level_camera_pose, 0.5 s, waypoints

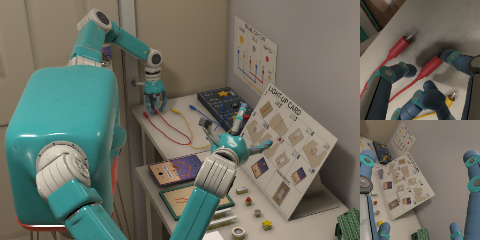R 123 727 1198, 30 11 95, 94 12 -31, 126, tips 0 -73 123, 72 0 123, 0 72 123, -72 0 123. L -114 1136 2078, 6 99 -14, -38 16 91, 13, tips 0 44 123, 15 0 124, 0 17 79, -15 0 123. Base. Camera 1159, -1 50 87, 100 2 0
R531682550530511595594512469126t500500500i500500500m500500500r500500500 L471784770506599486462516591013t500500500i500500500m500500500r500500500 B500500500

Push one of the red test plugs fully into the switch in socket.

L472785770506599486462516591009t500496501m500500501r499500499
